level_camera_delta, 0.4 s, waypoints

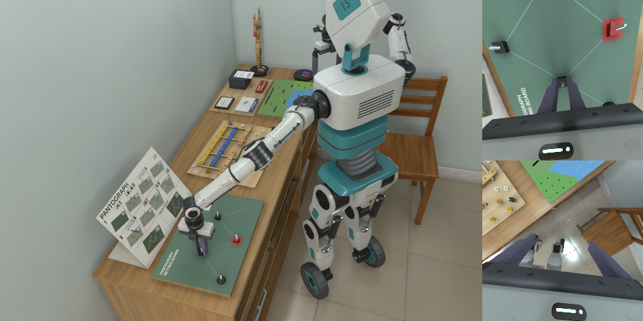R 345 1013 1784, 0 100 0, 88 0 47, 128. L -259 1307 961, -1 100 0, 95 1 -30, 21. Base. Camera 1344, -5 66 75, 100 8 0

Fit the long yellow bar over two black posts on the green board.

R500500500 L500500500500500500515 B500500500
